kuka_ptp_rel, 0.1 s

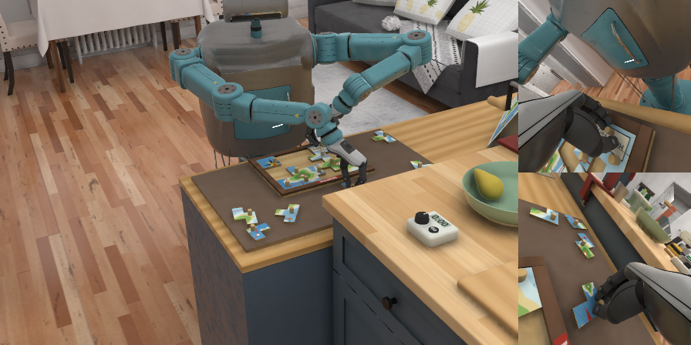R joints 100 -14 -86 46 68 -55 23, 644 159 37, 0 0 -100, 77 64 0, 5, tips 15 34 124, 24 54 125, 6 55 126. L joints 117 61 -110 130 120 -53 -54, 363 149 43, -4 -2 -100, 32 95 -3, 21, tips 15 -27 124, 24 -63 126, 6 -63 125. Torso joints 152. Base. Camera 2191 -370 968, -87 15 -48, 20 98 -6

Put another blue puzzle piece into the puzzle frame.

R: PTP_REL {A1 0.38, A2 0.08, A3 0.28, A4 0.23, A5 0.12, A6 -0.43, A7 0.02}
R: GRIP(0.0)
L: PTP_REL {A1 0.43, A2 0.11, A3 0.44, A4 0.11, A5 0.48, A6 -0.49, A7 0.26}
L: GRIP(23.7)
